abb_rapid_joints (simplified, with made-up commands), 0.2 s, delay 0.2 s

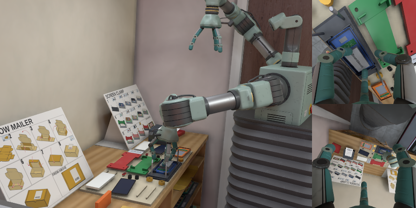R joints 133 9 -82 77 -106 143 113, 382 2 512, 0 0 -100, 0 100 0, 142, tips 0 -82 147, 71 41 147, -71 41 147. L joints 73 59 -88 124 -143 100 48, 423 285 51, 13 3 -99, 97 22 14, 63, tips 0 37 145, 37 -18 145, -36 -18 145. Torso joints 409. Base. Camera -282 1517 577, 51 -84 -20, -85 -53 6
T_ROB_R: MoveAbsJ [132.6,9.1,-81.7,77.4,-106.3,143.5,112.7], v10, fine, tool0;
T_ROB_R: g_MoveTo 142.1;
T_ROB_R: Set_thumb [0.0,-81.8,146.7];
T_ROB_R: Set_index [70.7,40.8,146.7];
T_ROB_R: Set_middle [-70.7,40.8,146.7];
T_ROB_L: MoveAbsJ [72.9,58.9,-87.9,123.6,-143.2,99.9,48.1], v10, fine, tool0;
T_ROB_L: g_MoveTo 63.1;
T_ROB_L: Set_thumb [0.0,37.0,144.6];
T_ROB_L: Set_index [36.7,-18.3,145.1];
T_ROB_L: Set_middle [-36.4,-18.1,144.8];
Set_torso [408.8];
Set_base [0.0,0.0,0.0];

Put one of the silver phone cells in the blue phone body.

T_ROB_L: MoveAbsJ [71.6,59.2,-87.9,123.4,-143.9,98.5,48.6], v30, fine, tool0;
T_ROB_L: g_MoveTo 48.3;
T_ROB_L: Set_index [29.7,-17.1,143.7];
T_ROB_L: Set_middle [-29.4,-17.2,143.8];
Set_base [0.1,0.1,0.0];
